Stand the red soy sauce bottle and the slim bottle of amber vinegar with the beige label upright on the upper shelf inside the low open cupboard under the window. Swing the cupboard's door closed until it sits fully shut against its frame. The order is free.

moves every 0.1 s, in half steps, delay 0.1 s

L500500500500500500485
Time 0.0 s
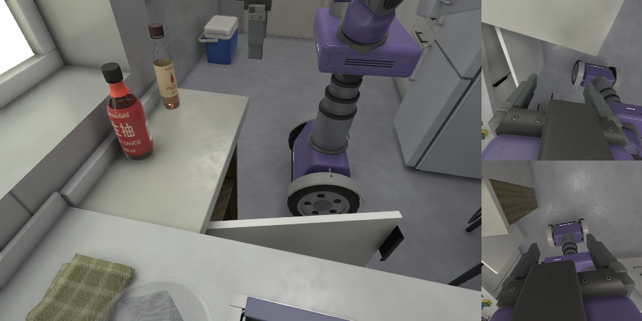C545 R501535517500600500514500599094e568476550 L508560395500600500514500599094e571479427

L493504505502496504500
L486510512502492510500
L477518522500488517500
L466524529501484523500
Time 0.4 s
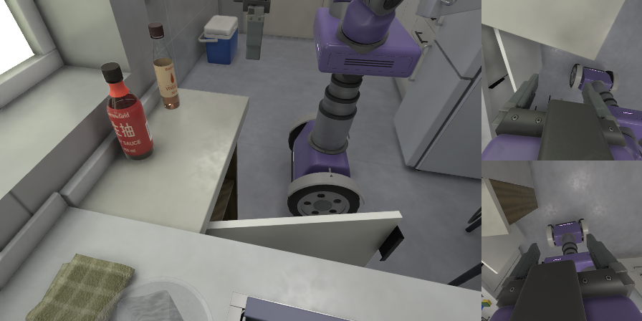C545 R501535517500600500514500599094e568476550 L504563397493600500508500600079e572478428

L458528534502482527500
L456530535502482532500
L455530533501484534500
L454530531499486535500
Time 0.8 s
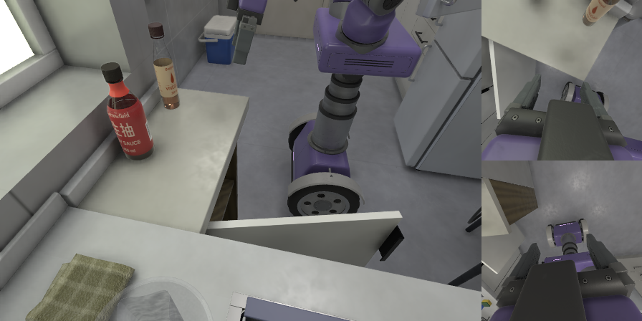C545 R501535517500600500514500599094e568476550 L495569404470596499495500600079e574477429

L454532531496488534500
L456532529497490536500
L455530527497494536500
L457530526495496536500
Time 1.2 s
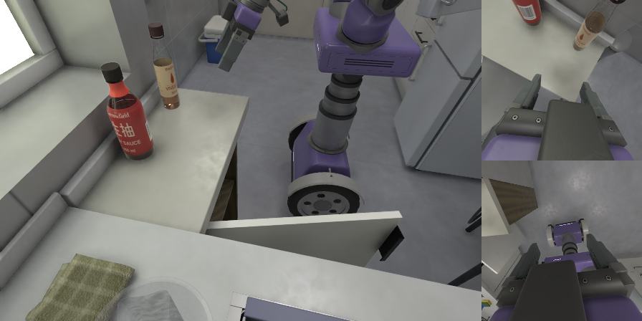C545 R501535517500600500514500599094e568476550 L485576411447585493487500599079e571478429

L459530525496498538500
L458528524496500538500
L461526520495502536500e452528489
L461526522495504536500
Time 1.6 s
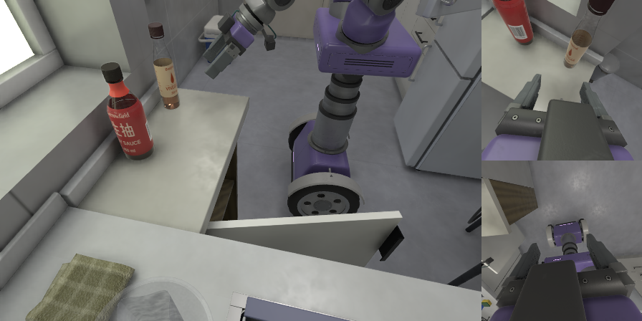C545 R501535517500600500514500599094e568476550 L476583416426567490487500599079e563482426

L465524521495506536500
L469522515496506534500
L475516512498506527500
L482512509499506520500
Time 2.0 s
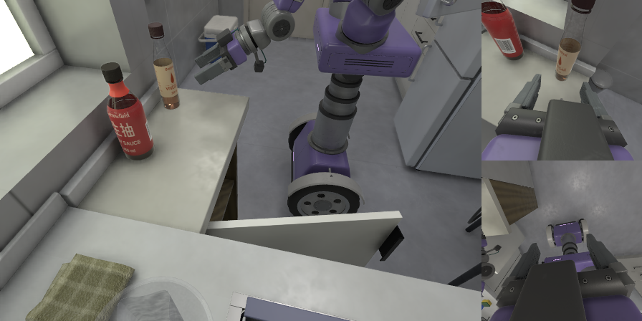C545 R501535517500600500514500599094e568476550 L469588419412547492491500600079e552492422

L490506506500504511500
L496502502500502504500
hold
hold
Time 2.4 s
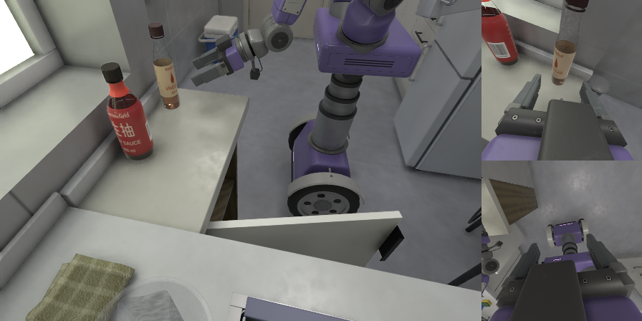C545 R501535517500600500514500599094e568476550 L468588420410542494494500600079e550494421

L497500499
L481502497
L462504498
L443508497
L429510496
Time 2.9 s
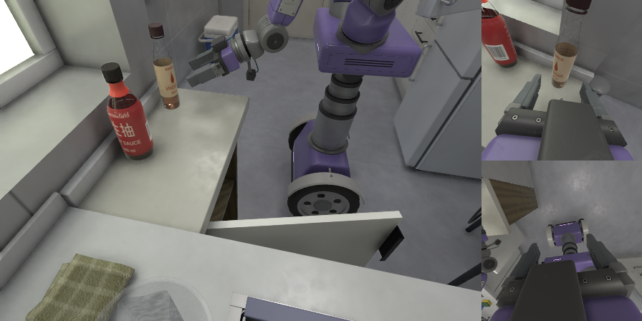C545 R501535517500600500514500599094e568476550 L462589420410542494494500600079e546497422

L425510496
L429508496
L447506498
L465504499
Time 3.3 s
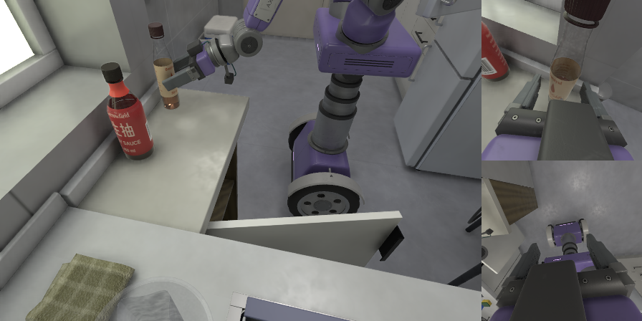C545 R501535517500600500514500599094e568476550 L446591418410542494494500600079e539504423

L482502499
hold
hold
L500500500500500500468
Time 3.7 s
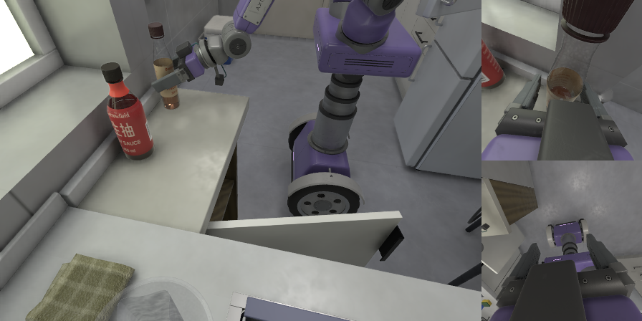C545 R501535517500600500514500599094e568476550 L443592418410542494494500600079e538505423

hold
L500500500
hold
hold
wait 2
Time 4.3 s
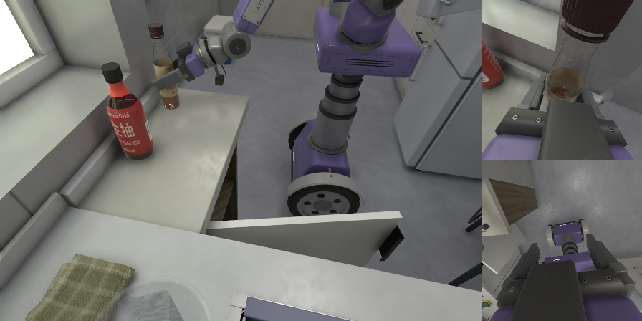C545 R501535517500600500514500599094e568476550 L443592418410542494494500600051e538505423

hold
hold
L500500500500500500494
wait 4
L510482498
L522466495
L547462488
